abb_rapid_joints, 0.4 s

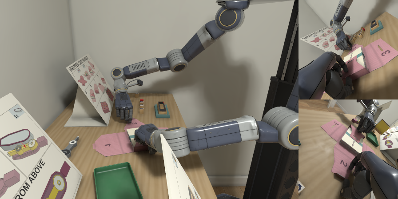R joints 49 50 -62 37 87 -86 -110, 491 -319 -2, 0 11 -99, 5 99 11, 15, tips 18 25 106, 17 68 108, 6 44 74, -10 41 66, -21 39 59. L joints -10 25 -6 55 69 -67 -91, 482 -80 17, 5 -45 -89, -9 89 -46, 5, tips 17 -33 105, 18 -61 105, 7 -44 66, -10 -40 60, -22 -40 54. Torso joints 643. Base. Camera 702 508 430, -33 -88 -35, -94 35 2
T_ROB_R: MoveAbsJ [49.1,50.4,-61.8,37.1,87.3,-86.2,-110.5], vmax, fine, tool0;
T_ROB_R: g_MoveTo 15.2;
T_ROB_R: Set_thumb [17.6,25.5,106.1];
T_ROB_R: Set_index [17.4,67.8,107.6];
T_ROB_R: Set_middle [5.9,43.6,74.3];
T_ROB_R: Set_ring [-9.6,40.6,66.0];
T_ROB_R: Set_little [-21.1,38.7,59.3];
T_ROB_L: MoveAbsJ [-9.9,25.1,-5.8,54.8,68.6,-67.3,-90.8], vmax, fine, tool0;
T_ROB_L: g_MoveTo 4.9;
T_ROB_L: Set_thumb [16.9,-32.7,105.0];
T_ROB_L: Set_index [18.3,-61.1,105.1];
T_ROB_L: Set_middle [6.6,-44.0,66.4];
T_ROB_L: Set_ring [-9.8,-39.8,60.2];
T_ROB_L: Set_little [-21.9,-39.6,54.4];
Set_torso [643.1];
Set_base [0.0,0.0,0.0];

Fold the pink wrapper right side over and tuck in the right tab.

T_ROB_R: MoveAbsJ [49.6,50.2,-61.8,39.6,87.0,-86.8,-108.5], vmax, fine, tool0;
T_ROB_R: g_MoveTo 14.3;
T_ROB_R: Set_thumb [17.5,25.9,106.1];
T_ROB_R: Set_index [17.3,67.5,108.0];
T_ROB_R: Set_middle [5.8,43.7,74.3];
T_ROB_R: Set_ring [-9.7,40.7,65.9];
T_ROB_R: Set_little [-20.8,38.7,59.2];
T_ROB_L: MoveAbsJ [-10.1,25.1,-5.9,54.2,68.5,-67.0,-91.1], vmax, fine, tool0;
T_ROB_L: g_MoveTo 5.0;
T_ROB_L: Set_thumb [16.9,-32.9,104.5];
T_ROB_L: Set_index [17.3,-62.1,106.9];
T_ROB_L: Set_middle [6.6,-44.0,66.7];
T_ROB_L: Set_ring [-9.9,-40.4,60.0];
T_ROB_L: Set_little [-21.7,-39.6,54.5];
